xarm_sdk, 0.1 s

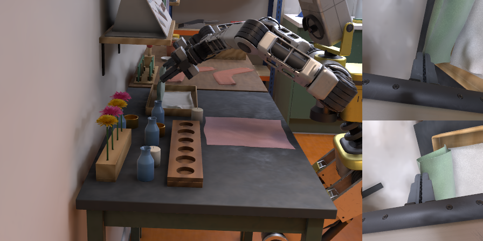R 630 -266 926, 77 9 -63, -62 -6 -78, 2. L 607 -55 926, 77 9 -63, -63 -7 -78, 2. Base. Camera 346 1585 1352, 11 -94 -33, -99 -13 3
right.set_servo_cartesian([630.4, -265.8, 925.8, -128.9, 0.5, -83.6])
right.set_gripper_position(15)
left.set_servo_cartesian([606.9, -54.9, 926.2, -128.9, 0.3, -83.6])
left.set_gripper_position(17)
base.move(0.0, 0.0, 0.0)

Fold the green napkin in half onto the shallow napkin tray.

right.set_servo_cartesian([620.7, -267.1, 916.1, -130.7, 0.3, -83.6])
right.set_gripper_position(22)
left.set_servo_cartesian([595.8, -56.3, 916.5, -130.7, 0.2, -83.6])
left.set_gripper_position(42)
